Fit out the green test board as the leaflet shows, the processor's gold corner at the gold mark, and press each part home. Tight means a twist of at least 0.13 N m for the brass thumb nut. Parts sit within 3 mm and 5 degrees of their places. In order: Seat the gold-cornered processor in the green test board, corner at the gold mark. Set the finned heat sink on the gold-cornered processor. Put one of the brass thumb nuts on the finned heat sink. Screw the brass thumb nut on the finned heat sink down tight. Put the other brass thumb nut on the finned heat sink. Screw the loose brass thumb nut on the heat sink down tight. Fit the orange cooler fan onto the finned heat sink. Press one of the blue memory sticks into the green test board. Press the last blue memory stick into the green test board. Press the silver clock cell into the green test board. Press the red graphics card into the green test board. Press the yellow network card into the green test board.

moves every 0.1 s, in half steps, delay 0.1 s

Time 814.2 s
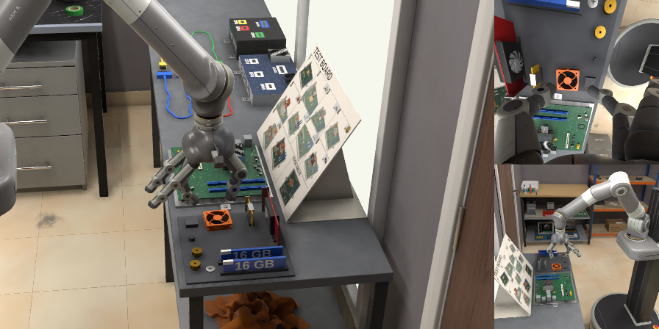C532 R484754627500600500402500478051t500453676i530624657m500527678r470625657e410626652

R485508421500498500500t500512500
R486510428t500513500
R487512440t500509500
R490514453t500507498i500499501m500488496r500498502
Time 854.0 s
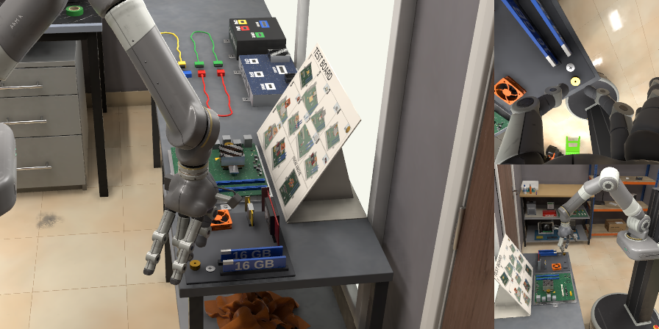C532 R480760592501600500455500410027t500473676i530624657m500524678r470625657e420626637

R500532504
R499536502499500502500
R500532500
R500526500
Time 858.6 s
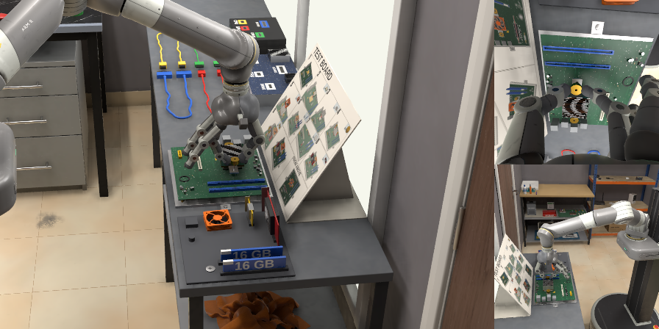C532 R499759680500600500401500484018t500477676i530613665m500519678r470613666e406655683

R500510500
R501510498
R501510498
R500510500
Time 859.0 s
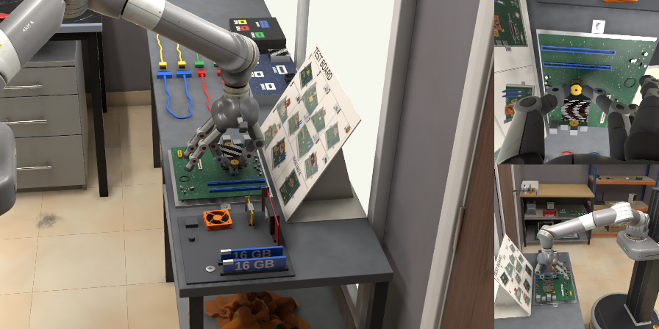C532 R499761680500600500401500484018t500477676i530613665m500519678r470613666e406657683

hold
R500502500i500499501
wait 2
Rt500501500m500498500
Rt500501500i500501500m500499500
Rt500499500i500501499m500501500
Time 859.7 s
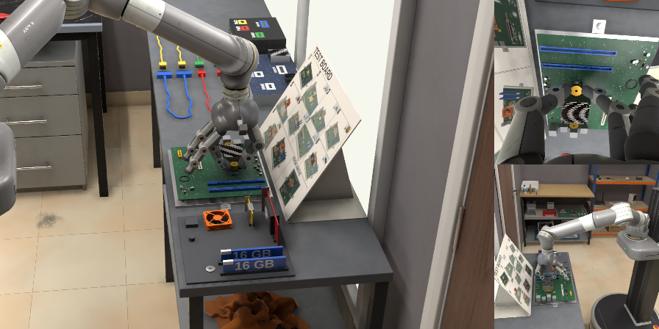C532 R499762680500600500401500484018t500478676i530614666m500519678r470613666e407657683

Rt500497500m500503500
hold
hold
Ri500505496m500502500r500505496
Ri500508494r500508494
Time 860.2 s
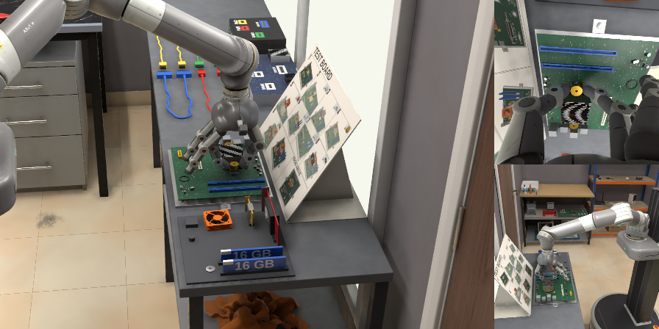C532 R499762680500600500401500484023t500475676i530614665m500522678r470614665e407657683

Ri500508494r500509493
R500504500i500506496r500506495
R496508504500502500500i500504497r500504497
R489506513
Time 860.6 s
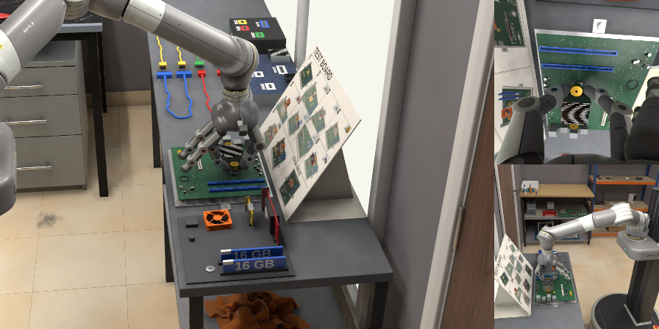C532 R499763681500600500401500485024t500475676i530624658m500523678r470623658e406658684

R485500513
R486498497i500503497
R488500483
R492500476t500504499
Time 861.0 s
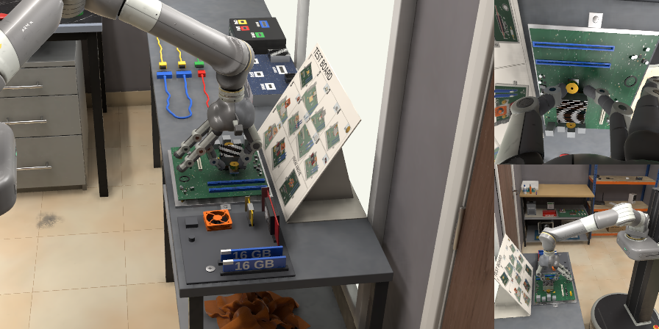C532 R496763681501600500401501485030t500469677i530622659m500523678r470624657e404656684

R494500472t500507499
R492502476t500509498
R500502482t500511498
R524500492t500512498
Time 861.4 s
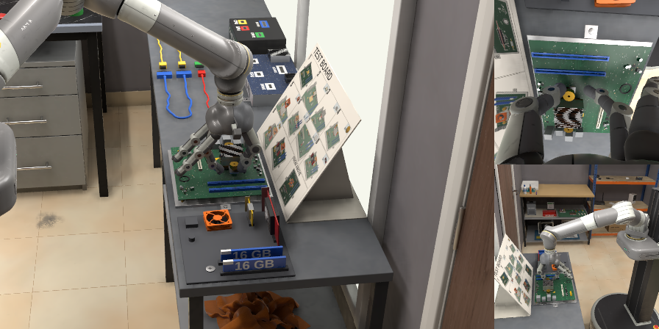C532 R496763676501600500401501485029t500471677i530622659m500523678r470624657e405655683

R538500503t500511498
R530502512t500504499
R512500521t500498500
R499500524t500496501
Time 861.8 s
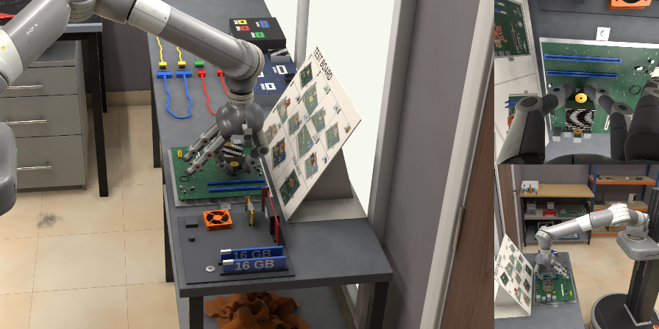C532 R502763678500600500401500485023t500479675i530622659m500526679r470624657e410659682

R496500527
R498500526t500497500m500494498
R493500519m500493498
R479500505m500492498
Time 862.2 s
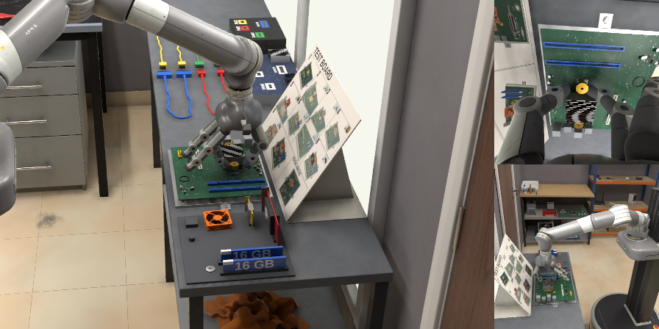C532 R501763683500600500401500485027t500475676i530622659m500526678r470624657e408660684

R470498494
R473500487
R485500481t500503500m500501501
R492500476
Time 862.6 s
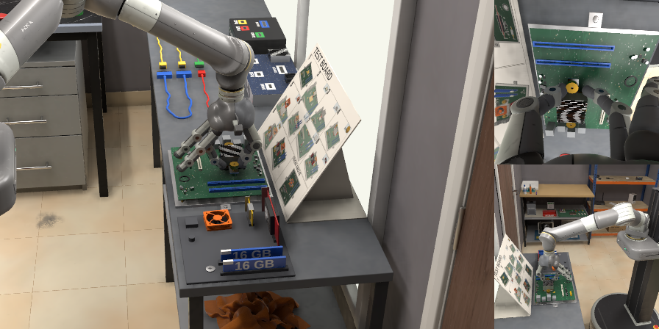C532 R496763682501600500401501485026t500471677i530622659m500520677r470624657e405657684

R492500471t500507499m500502501
R490502475t500509498
R498502481t500511497m500501500
R524502492t500512497
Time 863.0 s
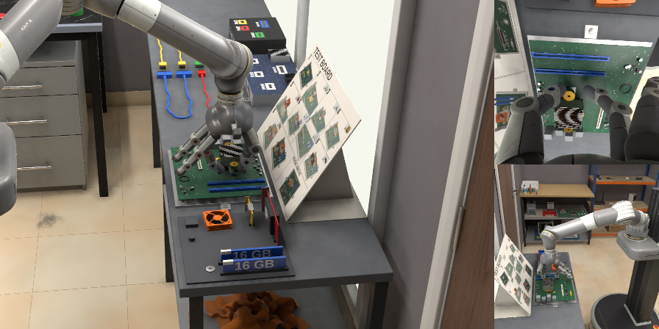C532 R496763676501600500401501485028t500471677i530622659m500522678r470624657e405655683

R538502503t500510497
R529502514t500503499
R510498521t500498501
R499498524t500496501
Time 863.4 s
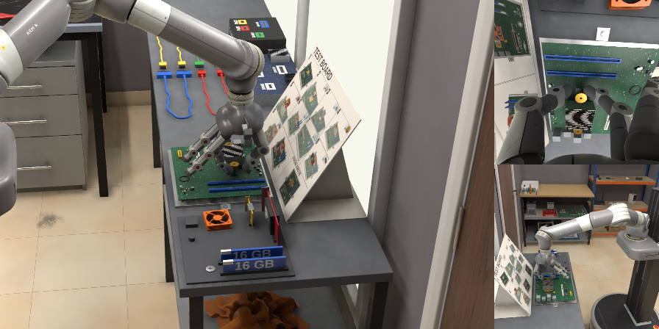C532 R502763678500600500401500485022t500479675i530623659m500524679r470624657e409658682

R496502527t500496501
R498500526m500495498
R493500519m500493498
R479500505m500492498
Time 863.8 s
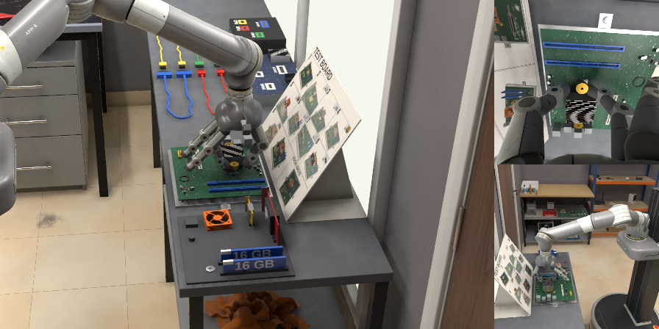C532 R501763683500600500401500485027t500475676i530623659m500526679r470624657e408659683

R470500494
R473500487m500497499
R484500483t500502499m500501500e490492502
R492500476t500504499m500502501e496496500
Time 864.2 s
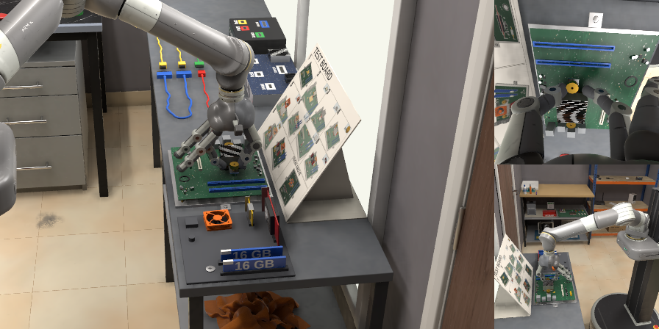C532 R496763681501600500401501485027t500470677i530623659m500520677r470624657e404657684

R493500470t500507499
R491500473t500509498
R498500481t500511497m500501500
R523500494t500511497
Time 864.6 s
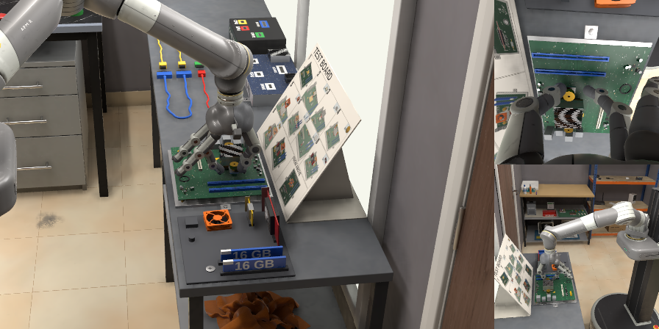C532 R496763677501600500401501485029t500470677i530623659m500522678r470624657e404656684

R540502504t500510497
R530502512t500503499
R510500521t500498501
R496498525t500496501
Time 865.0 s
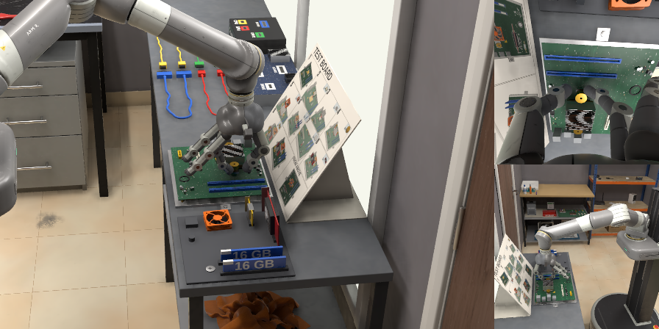C532 R502763678500600500401500485023t500479675i530623659m500526679r470624657e409659682

R496500527t500496501
R498500526m500495499
R493500519m500493498
R479498505
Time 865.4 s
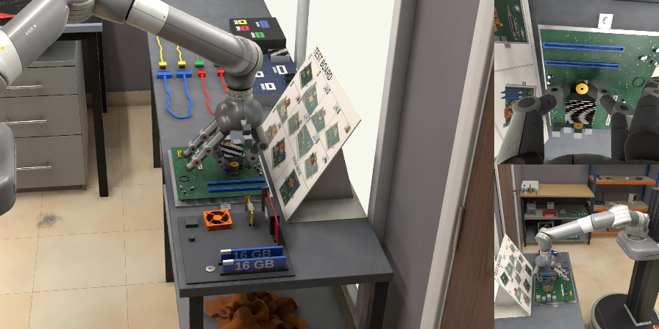C532 R501763683500600500401500485027t500475676i530623659m500526679r470624657e408660684

R471498499m500494498
R478500500
Rt500502500m500501501
Rt500503500m500502501
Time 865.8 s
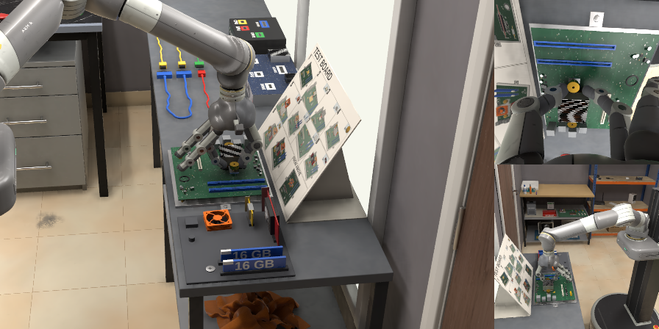C532 R497763682501600500401501485024t500473676i530623659m500521677r470624657e405658685

hold
R495500502
R489500495t500504499m500501500
R487500487
R488500479
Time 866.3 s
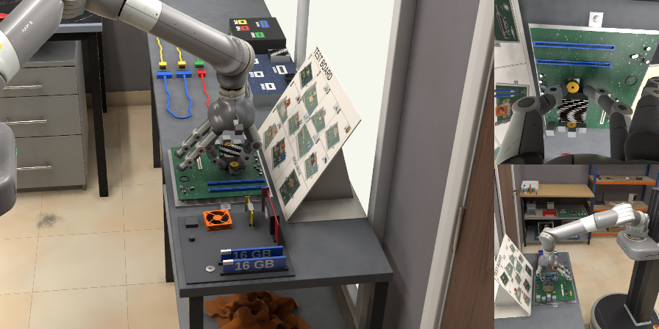C532 R497763682501600500401501485027t500472677i530623659m500522678r470624657e404657684

R491502473t500508498
R488502474t500511497
R496502480t500513497
R521502493t500514496
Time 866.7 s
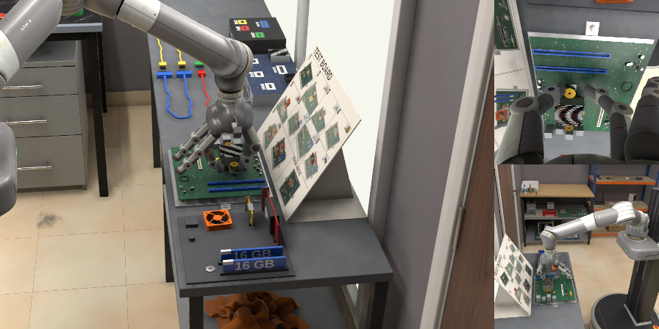C532 R496763677501600500401501485031t500468677i530623659m500523678r470624657e405655683

R536502504t500513496
R527500513
R510498521t500498501
R499498524t500494502
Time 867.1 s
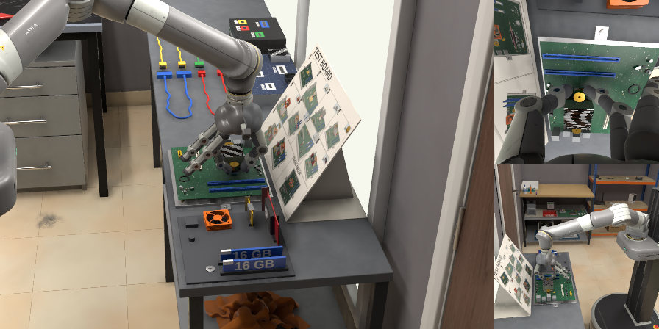C532 R501763678500600500401500485020t500481674i530623659m500525679r470624657e409659682

R496500525m500496499
R497500523
R494500517m500494499
R479500505t500498500m500494498
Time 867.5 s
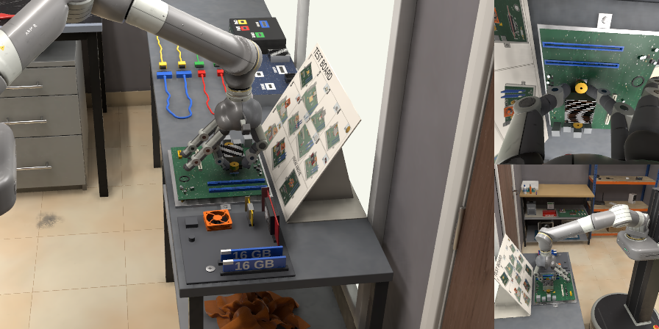C532 R501763683500600499401500485026t500476676i530623659m500526679r470624657e408660684

R467500499
R470500492t500501500m500498500
R483500485m500501501
R491502478t500505499m500502501
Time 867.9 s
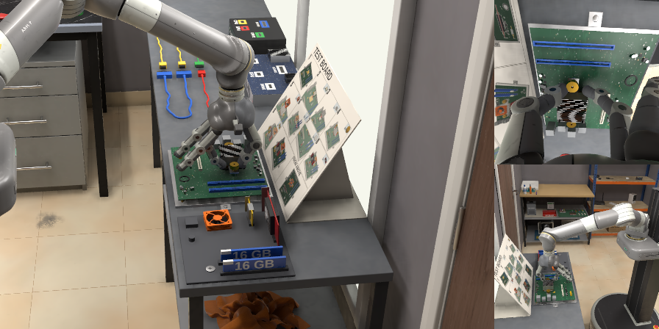C532 R496763682501600500401501485027t500470677i530623659m500521678r470624657e404656684

R491502473t500507498
R489502472t500510498
R498502481t500512497
R522502491t500514497
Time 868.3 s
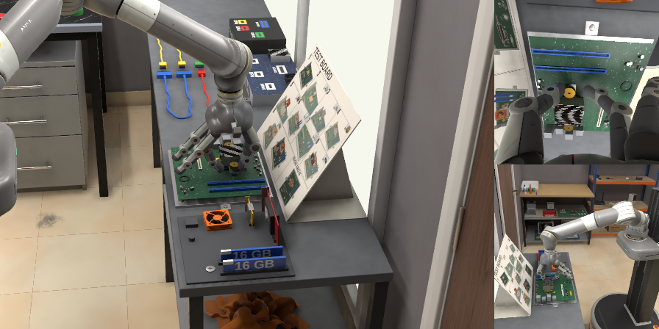C532 R496763678501600500401501485032t500467677i530623659m500522678r470624657e404655684

R537502503t500513497
R527500513t500507498
R510498521t500498500
R499500524t500495501
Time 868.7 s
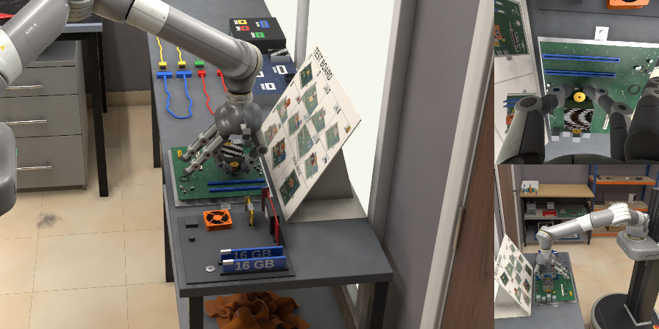C532 R501763679500600500401500485022t500480675i530623659m500525679r470624657e409659682

R496502525
R497500523m500495498
R494498517m500494498
R479500505m500494498
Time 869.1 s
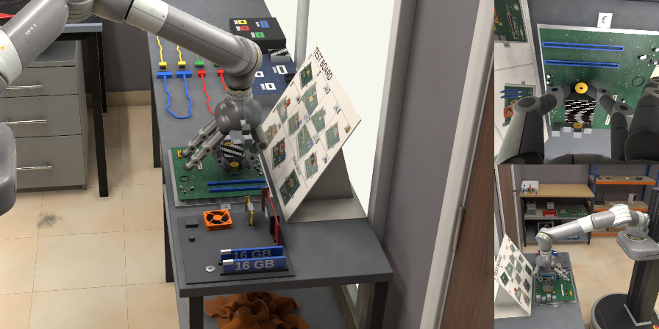C532 R501763683500600500401500485027t500476675i530623659m500526679r470624657e408659683

R468500497
R469500491m500498500
R483500485m500501501
R491500478t500505499m500502501
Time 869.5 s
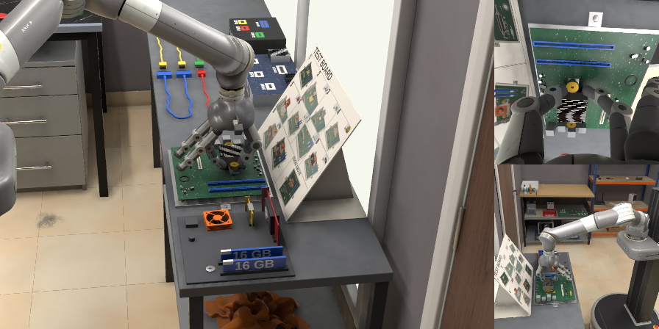C532 R496763682501600500401501485026t500471677i530623659m500521677r470624657e404657684

R492500471t500507499
R489502472t500510498
R498502481t500512497m500501500
R521502493t500514497
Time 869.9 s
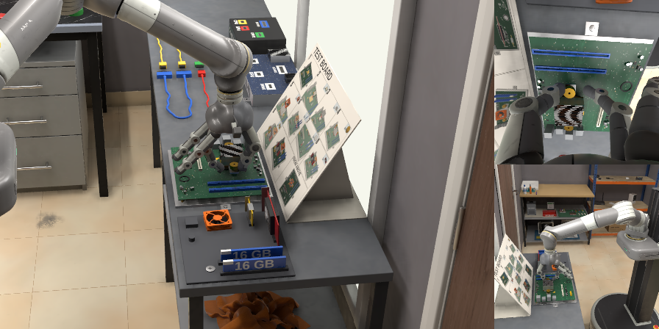C532 R496763678501600500401501485032t500467678i530623658m500522678r470624657e404655683

R537502503t500513496
R527500513t500507498
R510500521t500498500
R499498524t500495502
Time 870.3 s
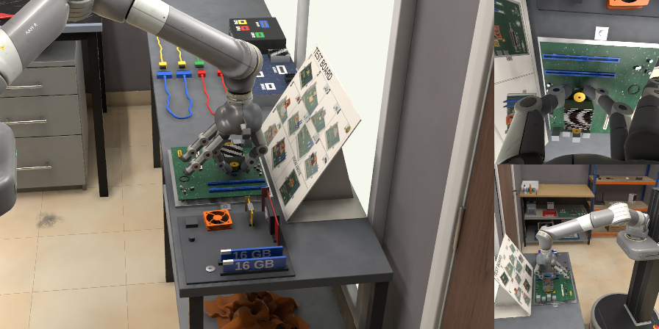C532 R501763678500600500401500485020t500480674i530623658m500524678r470624657e409658682

R497500523m500496499
R498500521t500497501
R493500519m500494499
R478500505t500499500m500494499
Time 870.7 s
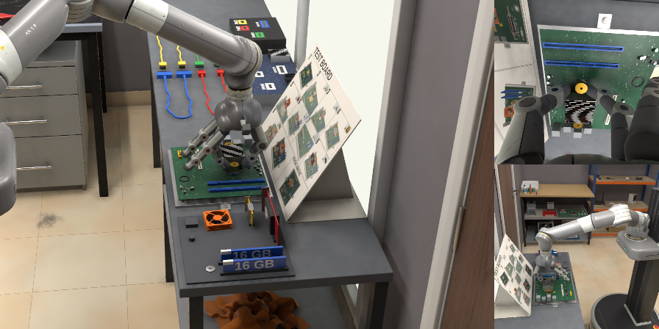C532 R501763683500600500401500485027t500476676i530623658m500526679r470624657e408659683

R468500497m500495499e472488511
R471500490m500498499
R483500485t500502499m500501500
R491502478
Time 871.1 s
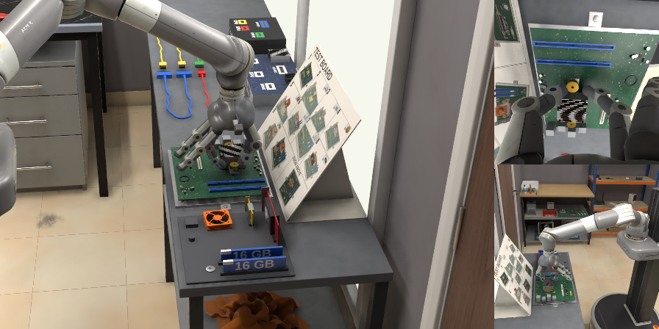C532 R496763682501600500401501485027t500470677i530623658m500521678r470624657e404657685

R491500473t500507498
R489502472t500510498
R498502481t500512497m500501500
R521500493t500514497
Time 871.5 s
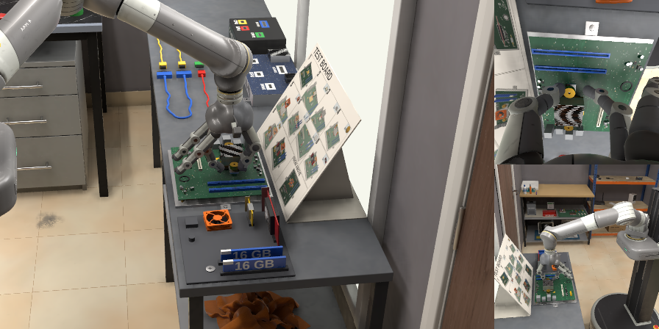C532 R496763677501600500401501485031t500468677i530623658m500522678r470624657e404656684

R536502500t500513496
R525502499t500507498
Rt500498500
Rt500495502
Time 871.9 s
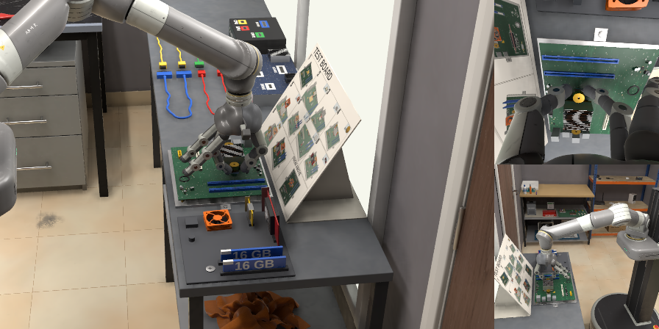C532 R501763677500600500401500485019t500480674i530623658m500523678r470624657e409658682

hold
R501500503
R504498511
R505496518t500499500
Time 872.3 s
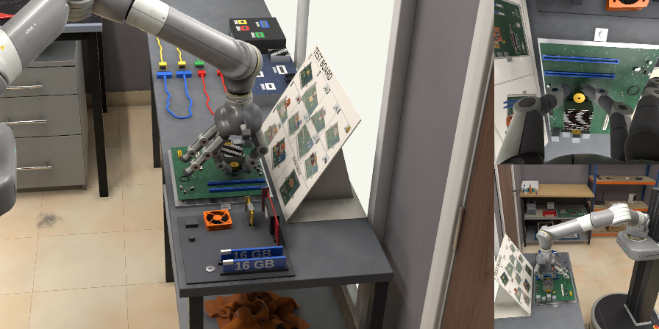C532 R501763678500600500401500485023t500476676i530623658m500523678r470624657e409659682

R503498521
R498500526
R496500525m500495499
R494500517m500493499
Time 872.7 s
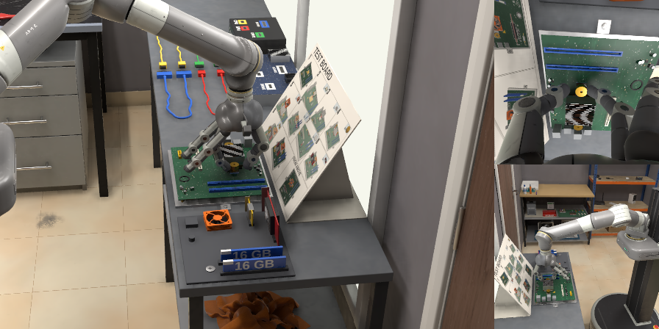C532 R501763682500600500401500485029t500475676i530623658m500527679r470624657e408660683

R480498504
R469498496m500494499
R472500488m500498499
R485500481m500501500
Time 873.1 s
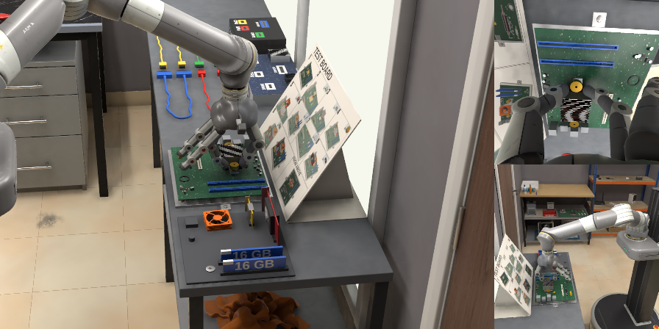C532 R497763682501600500401501485024t500474676i530623658m500521678r470624657e405658684

R492502476m500502500
R492502471t500507498
R490502475t500509498
R498502481t500511497m500501500
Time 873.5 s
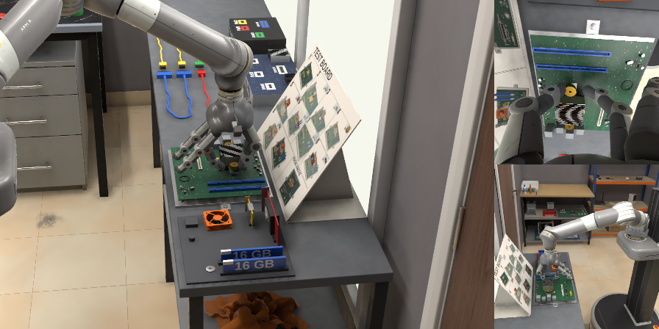C532 R496763678501600500401501484031t500468677i530623658m500522678r470624657e404655684

R523502494t500512497
R538500503t500511497
R530500512t500504499
R510500521t500498501
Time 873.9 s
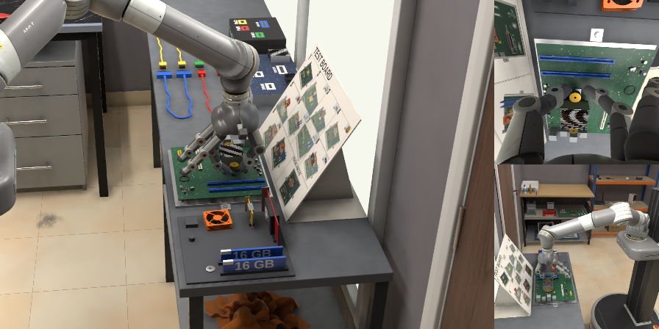C532 R500763677500600500401500485021t500478675i530623658m500523678r470624657e408657682

R497500523t500496501
R496500527
R498500526t500497501i500502498m500495499
R494500517m500494499
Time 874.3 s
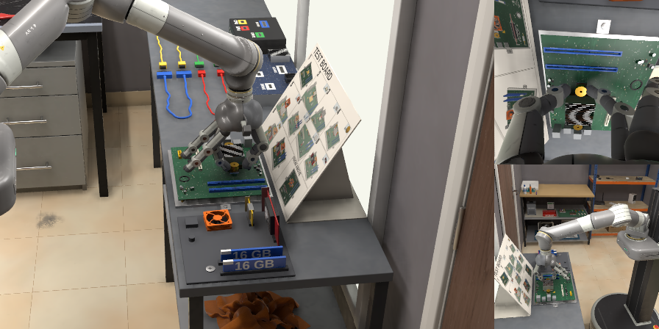C532 R501763682500600500401500485028t500476675i530623658m500527679r470624657e408659683

R479500503m500493499
R469500496
R472500488m500498500
R485500481m500501500
